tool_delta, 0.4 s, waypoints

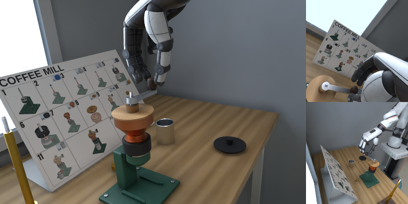R -16 133 531, -1 100 1, -66 -2 75, 33, tips 21 39 176, 34 93 178, 9 93 178, -14 58 90, -31 57 81. Base. Camera 1168, -3 35 94, 100 8 0

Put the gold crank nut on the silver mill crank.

R500501459500500500499t500500500i500501500m500500500r500499503l501499504
